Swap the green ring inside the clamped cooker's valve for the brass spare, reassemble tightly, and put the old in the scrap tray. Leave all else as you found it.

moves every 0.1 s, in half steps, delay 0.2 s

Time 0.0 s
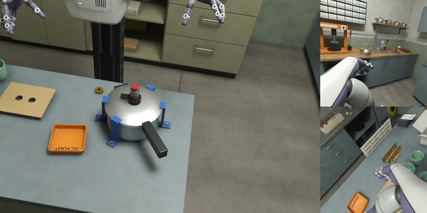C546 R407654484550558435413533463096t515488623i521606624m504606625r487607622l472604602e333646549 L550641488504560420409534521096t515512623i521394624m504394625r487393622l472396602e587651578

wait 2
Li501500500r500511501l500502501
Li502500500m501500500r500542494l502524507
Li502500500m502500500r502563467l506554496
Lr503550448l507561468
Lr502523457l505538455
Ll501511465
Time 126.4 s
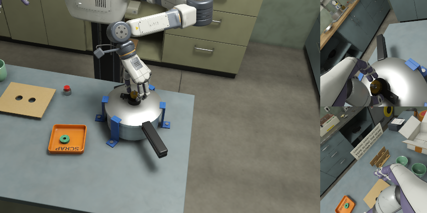C546 R390654501550558435413533463096t515488623i521606624m504606625r487607622l472604602e318651569 L499704461499600499414499551036t515479624i523428625m507427625r490460566l478461559e548648518

L501498502502446499500t500495500i500505500m500504500e456488482
L501500502502476499500t500495500i500505500m500504500
Li500505500m500504500
L500500500t499500500i501500500m500505500
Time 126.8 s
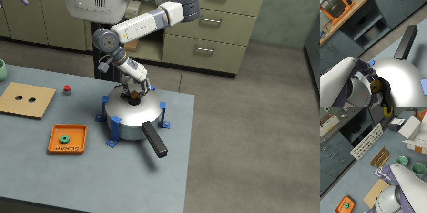C546 R390654501550558435413533463096t515488623i521606624m504606625r487607622l472604602e318651569 L499704461500600500401500512026t515474625i523433625m507432625r490460566l478461559e538644514

L500500500500512500500t500496499i500502500m500501500
L500502500500534500500t501489497i499505498m499503498r500500498l501500499
L500500500500564500500t501486496i499507498m499504498r500500497l501500497
L500500500500592500500m500505498r500500497e565496538
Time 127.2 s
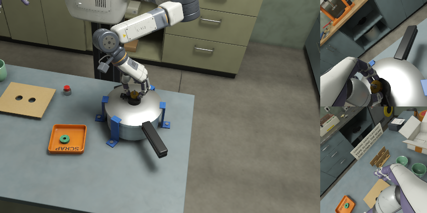C546 R390654502550558435413533463096t515488623i521606624m504606625r487607622l472604602e318651569 L499704461500600500403500522024t516473625i524435626m506434625r490460566l479461559e540644515

L502500499500610500500r500500497l501500497
L502500499500614500500r500500497e589512559
L502500499501616502500t500486496i499507498m500506498r500500497l500500498
L500500500499618503500t501484496i499508498m500507498r500500497l500500498e582528567
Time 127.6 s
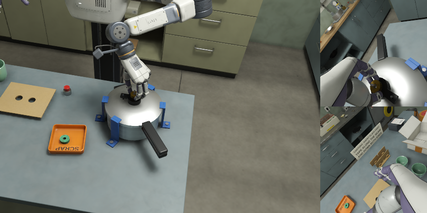C546 R390654502550558435413533463096t515488623i521606624m504606625r487607622l472604602e318651569 L499704461500600500442500581023t516472624i524435625m506434625r490460562l479461555e555644524

L500500500499614503500t501482495i498509498l500500498
L500500500498602501500r500499497l500499498
L499500498498596501500
L501500497499590503500l500499499
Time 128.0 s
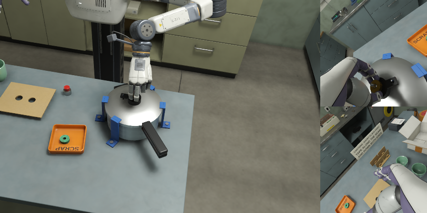C546 R390654502550558435413533463096t515488623i521606624m504606625r487607622l472604602e318651569 L499704461501600500518500598022t516472624i524435626m506434625r490460558l479460553e569650536

L501500497501586502500e509516507
L501500497500588500500i499509497m500507497r499499499l500499499
L499500498498590501500e487538475
L499500498498594501500e476552461
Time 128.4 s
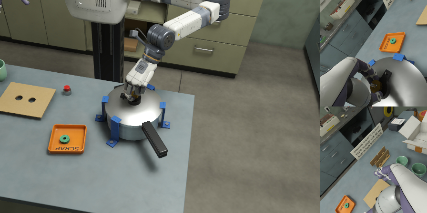C546 R390654502550558435413533463096t515488623i521606624m504606625r487607622l472604602e318651569 L499704461500600500572499569022t516472624i524435626m506434625r490459557l478459552e572655538

L499500498500602500500t500482495r500498499
L499500498500610500500
L497500499500600500500
L497500499500576500500t500485496i499508498m500506498
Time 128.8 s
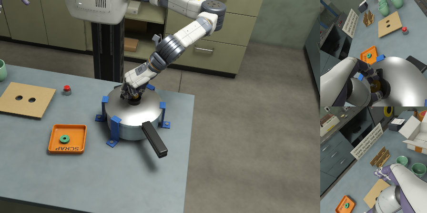C546 R390654502550558435413533463096t515488623i521606624m504606625r487607622l472604602e318651569 L499704461500600500600500506022t516472624i524435625m506435625r490457556l478459551e564663528

L497498499502526499500t500494498i499503499m500502499
L498500501502478499500t500501500i500499500m500499500
L500500500502432499500t500502500i500497500m500497500e546490542
L500500500502402499500t500504500i500495500m500495500
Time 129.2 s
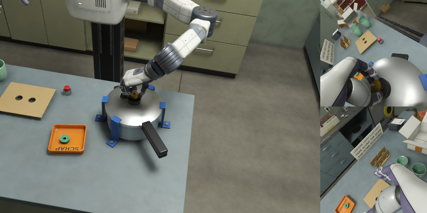C546 R390654501550558435413533463096t515488623i521606624m504606625r487607622l472604602e318651569 L499704461499600500598501482024t516474624i524435625m507434625r490457556l478459551e560664524

L501500502502392499500t500505500i500493500m500495500r500500503l500500502
L499500503500400500500t499505500i500495500r500502506l500501503
L498500501498406501500t499502500m500498501r500501504l501502506
L498500501500410500500i499500500r500502505e513476522
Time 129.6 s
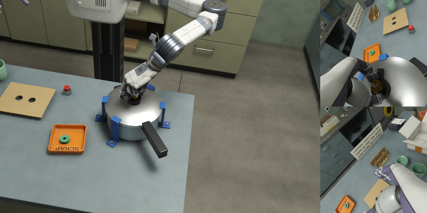C546 R390654502550558435413533463096t515488623i521606624m504606625r487607622l472604602e318650569 L499704461500600500586500551035t516479625i524428625m507429625r490458559l478459553e570661535

L498500501500410500500r500501505l500500503
L500498500500408500500r500502503l500500502
L500500500500404500500r500500502l500500502
L499500498500398500500r500500501
